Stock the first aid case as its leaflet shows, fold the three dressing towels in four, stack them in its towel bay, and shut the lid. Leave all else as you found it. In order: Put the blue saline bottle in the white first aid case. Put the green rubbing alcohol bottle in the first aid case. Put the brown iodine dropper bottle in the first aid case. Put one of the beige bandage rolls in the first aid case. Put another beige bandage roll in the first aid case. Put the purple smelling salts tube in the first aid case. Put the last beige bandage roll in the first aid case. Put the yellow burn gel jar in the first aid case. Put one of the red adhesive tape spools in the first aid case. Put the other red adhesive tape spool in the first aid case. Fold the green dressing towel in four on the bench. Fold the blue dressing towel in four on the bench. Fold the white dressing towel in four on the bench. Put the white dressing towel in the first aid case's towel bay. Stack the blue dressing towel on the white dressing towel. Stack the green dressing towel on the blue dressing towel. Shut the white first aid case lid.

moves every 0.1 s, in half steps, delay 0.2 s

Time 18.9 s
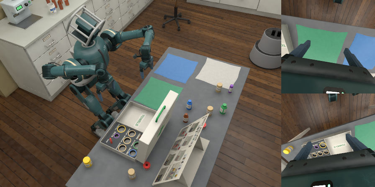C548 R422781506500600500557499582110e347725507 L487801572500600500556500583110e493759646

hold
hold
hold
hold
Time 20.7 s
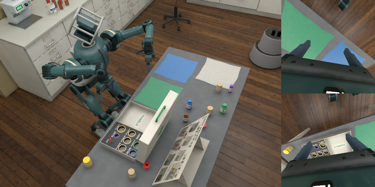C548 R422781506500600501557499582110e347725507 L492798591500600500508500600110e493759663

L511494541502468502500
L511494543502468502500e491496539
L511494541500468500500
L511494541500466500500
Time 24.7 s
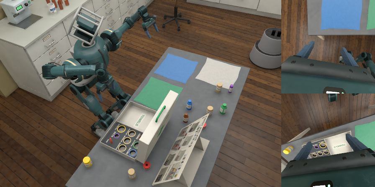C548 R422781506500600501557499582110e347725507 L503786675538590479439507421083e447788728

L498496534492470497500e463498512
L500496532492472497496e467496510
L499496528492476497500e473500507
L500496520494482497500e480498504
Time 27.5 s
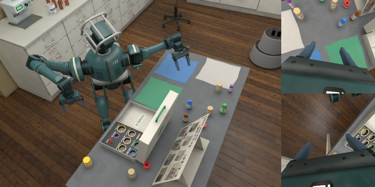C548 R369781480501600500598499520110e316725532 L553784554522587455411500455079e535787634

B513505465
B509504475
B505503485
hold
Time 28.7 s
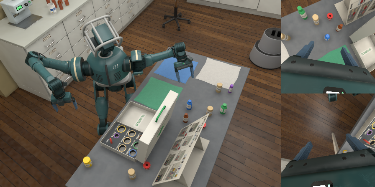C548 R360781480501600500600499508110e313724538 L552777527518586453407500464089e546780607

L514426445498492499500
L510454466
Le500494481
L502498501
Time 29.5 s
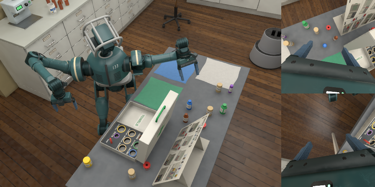C548 R360781480501600500600499508110e313725538 L555762516521586453409500459096e551773589

Le493478529
Le490470534
Le488468537
Le484462540
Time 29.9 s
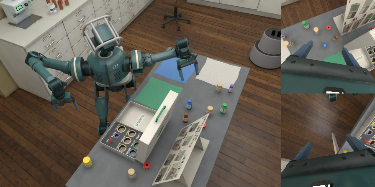C548 R360781480501600500600499508110e313725538 L555762516522586453409500459096e550770592

Le481456538
Le477454540
L498500499499500502507e475452536
L501484484499498502500e480448509
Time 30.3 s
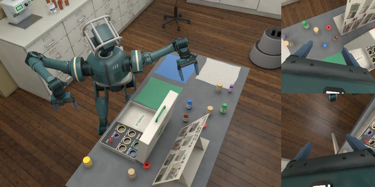C548 R360781480501600500600499508110e313725538 L555762516522586453409500459096e545759603

L504458460498496499500e486438474
L506444439498494499507e484428451
L500446426498492499500
L493450415497490498500
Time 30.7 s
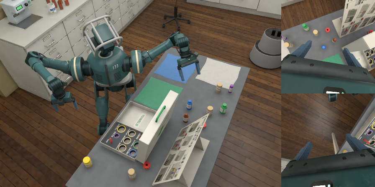C548 R360781480500600500600500508110e313725538 L556756510523586454410500457107e542749602

L488460407496490500500
L482470405496490500500
L478480405497490498500
L475488406497492498500
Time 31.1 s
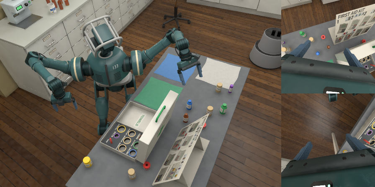C548 R360781480500600500600500508110e313725538 L554745488527585454414500449110e533728582

L473494402497492498500e471480412
L470498402497490498500e480500406
L472500406496490500500e481510404
L472500406496492500500e474516403
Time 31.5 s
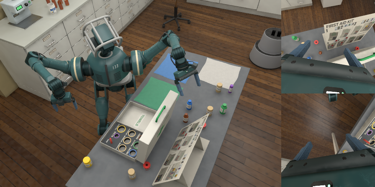C548 R360781480501600500600500508110e313725538 L548744469531584455417501445110e527723568

L471500408497492498500e467522400
L474500419497492498500e464526408
L481500440498494499500e472526429
L487498461e485534445
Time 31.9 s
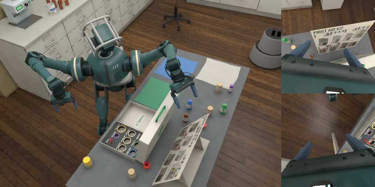C548 R360781480501600500600499508110e313725538 L541744449535583455421500439110e521726546

L493498474498498499500e496538455
L500502486e502526475
L502500497498498499500e502508494
hold
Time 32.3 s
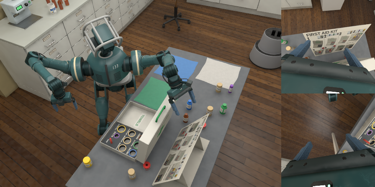C548 R360781480501600500600499508110e313725538 L539744440536582456422500437110e517733532

hold
hold
L501500503500500500497
L507502519500502500500
L517502540502504501493
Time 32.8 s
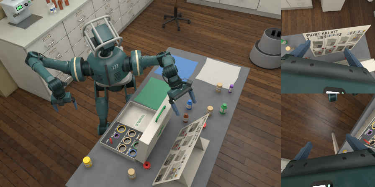C548 R360781480501600500600499508110e313725538 L539744440537582456423500437110e517734531

L529504562
L534506577502504501493
L536506585502506501500e567524574
L538506589502506501494e562532573
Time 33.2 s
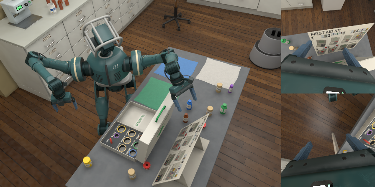C548 R360781480501600500600499508110e313725538 L542744448536582456422500438101e525735539

L540508590502506501500e552534571
L540508590503506502494e544536569
L538508589503506502500e538540563
L538508589503506502493e533544559
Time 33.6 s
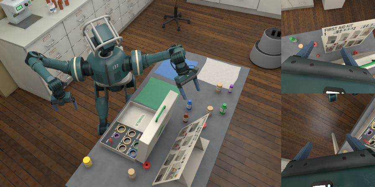C548 R360781480501600500600499508110e313725538 L552746470533583455418500442084e541743560

L537514590503504502500e530550557
L534522588503504502493e528558553
L529540580503506502500
L525558573503506502495
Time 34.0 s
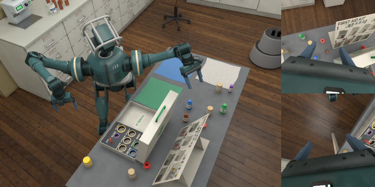C548 R360781480501600500600499508110e313725538 L560749490530584454416500446071e548755572

L513574558503506502500
L502584542504506500496
L494592527
L490596520502504501496
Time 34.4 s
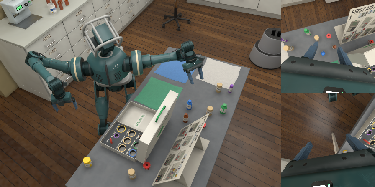C548 R360781480501600500600499508110e313725538 L564760504527585454414500449063e551769580

L489596514503506502500
L487596513503506502497e488570530
L487592513502504501500e483566537
L488586511502502501500
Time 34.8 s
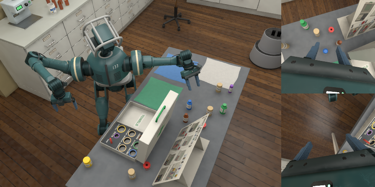C548 R360781480501600500600499508110e313725538 L561784509524586455412500453052e550791588

L489570510502502501500
L493550507502504501500
L497526505
L499508502500500500497
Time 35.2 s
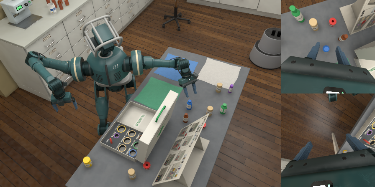C548 R360781480501600500600499508110e313725538 L559800511523586455411500455052e547801593

hold
hold
hold
hold
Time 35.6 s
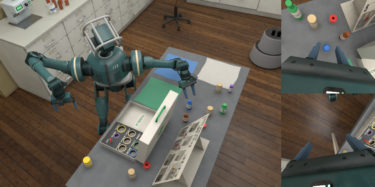C548 R360781480501600500600499508110e313725538 L558803512522587455410500456049e546803595

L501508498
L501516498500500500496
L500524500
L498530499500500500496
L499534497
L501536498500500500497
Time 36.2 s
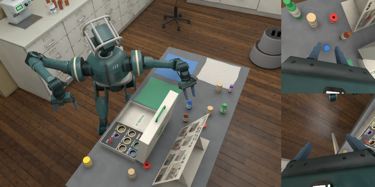C548 R360781480501600500600499508110e313725538 L558807512522587455410500456045e545805596

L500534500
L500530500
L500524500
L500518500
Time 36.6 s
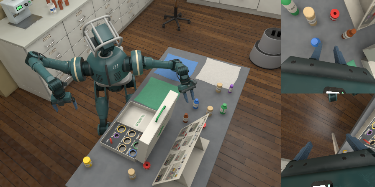C548 R360781480501600500600499508110e313725538 L558815511522587455410500456038e542809599

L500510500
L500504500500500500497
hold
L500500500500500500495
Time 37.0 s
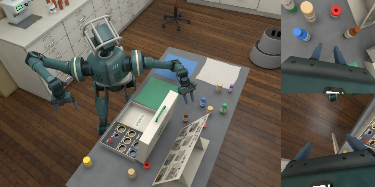C548 R360781480501600500600499508110e313725538 L558818511522587455410500456038e541810600

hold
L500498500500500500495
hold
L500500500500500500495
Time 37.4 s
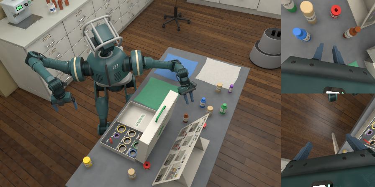C548 R360781480501600500600499508110e313725538 L558818511522587455410500456026e541810600

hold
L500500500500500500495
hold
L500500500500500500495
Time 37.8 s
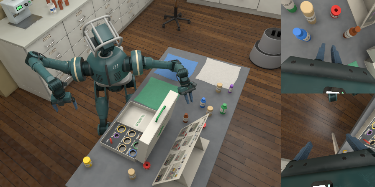C548 R360781480501600500600499508110e313725538 L558818511522587455410500456016e541810600

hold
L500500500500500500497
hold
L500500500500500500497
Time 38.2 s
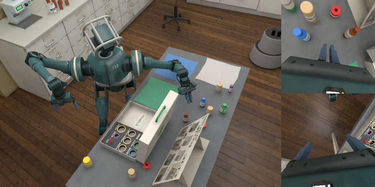C548 R360781480501600500600499508110e313725538 L558818511522587455410500456010e541810600

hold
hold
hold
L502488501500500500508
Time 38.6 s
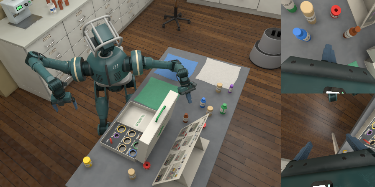C548 R360781480501600500600499508110e313725538 L558818511522587455410500456000e541810600

L504476500500500500518
L507462500
L511456502500500500519
L523458505500496500500
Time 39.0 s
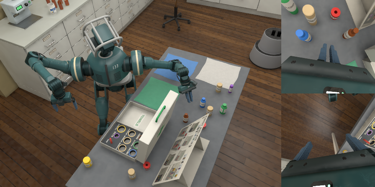C548 R360781480501600500600499508110e313725538 L559815511522587455410500456015e542809599

L537468505500492500513
L552484507500488500500
L563496509500486500509
L563502509500486500500
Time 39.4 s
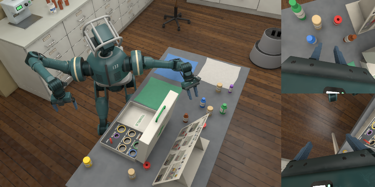C548 R360781480501600500600499508110e313725538 L567806513525587457413500451040e545805595

L561502508500486500504
L548502507500488500500
L536502504500492500500
L518502502
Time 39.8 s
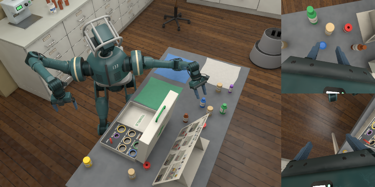C548 R360781480501600500600499508110e313725538 L579807514528587459418500443052e545804595

L506500502
hold
hold
L500508500
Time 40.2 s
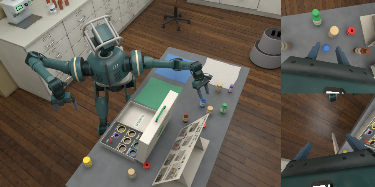C548 R360781480501600500600499508110e313725538 L583807515529587460419500441052e546803594

L500516500e496504509
L500524500e495506511
L500530500
L500534500
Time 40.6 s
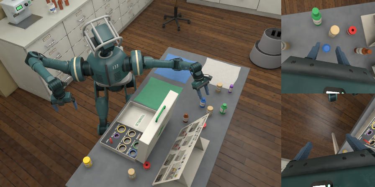C548 R360781480501600500600499508110e313725538 L583809515529587460419500441052e545803595

L500532500
L500526500
L500518500
L500510500500498500500
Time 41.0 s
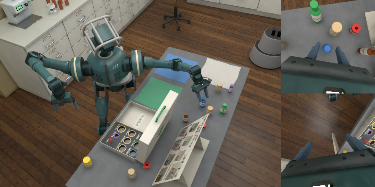C548 R360781480501600500600499508110e313725538 L583816515529587460419500441052e544806597

hold
hold
hold
L502500501500500500495
hold
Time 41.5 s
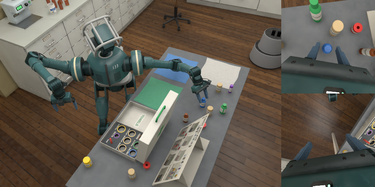C548 R360781480501600500600499508110e313725538 L583818515529587460419500441052e543808598

L500500500500500500495
hold
L500500500500500500495
hold
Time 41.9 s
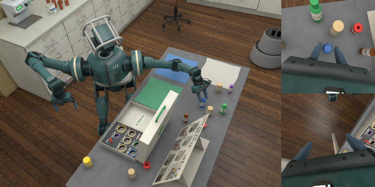C548 R360781480501600500600499508110e313725538 L583818515529587460419500441042e543808598

L500500500500500500495
hold
L500500500500500500495
hold
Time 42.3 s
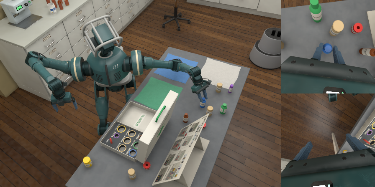C548 R360781480501600500600499508110e313725538 L583818515529587460419500441033e543808598

L500500500500500500495
hold
L500506500500500500495
hold
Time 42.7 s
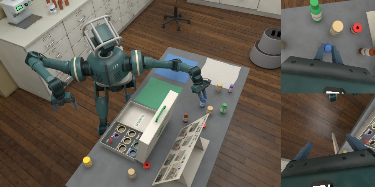C548 R360781480501600500600499508110e313725538 L583818515530587460419500441024e543807598

L501508498502500501495
hold
hold
hold
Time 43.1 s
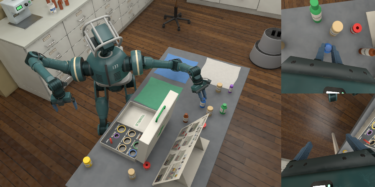C548 R360781480501600500600499508110e313725538 L583817515530587460419500441021e543807598

L502494501500500500505
L502480501
L500458500
L494446501500502500500
L485440509500504500500
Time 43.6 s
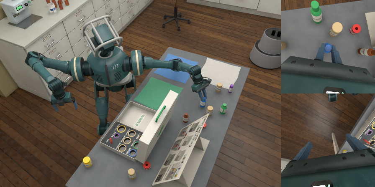C548 R360781480501600500600499508110e313725538 L583813515530587460419500441021e544805597

L471442519500508500500
L452448531500516500500
L441458536500520500500e497496519
L446470532500518500500e496490528
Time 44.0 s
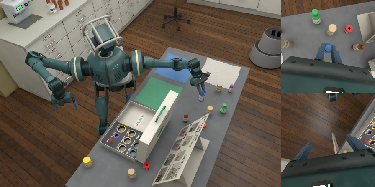C548 R360781480501600500600499508110e313725538 L576800519527586458415500447021e545804595

L458480525502514501500e497490524
L477490514502508501500
hold
hold
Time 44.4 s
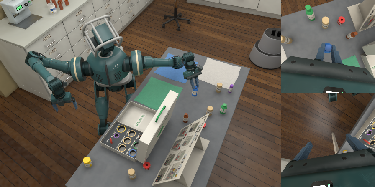C548 R360781480501600500600499508110e313724538 L568795524523587455411500455021e545802600

hold
L482498495500504500500e500494507
L460496491500506500500e501486513
L441494488500508500500e503488507
L426494486500510500500
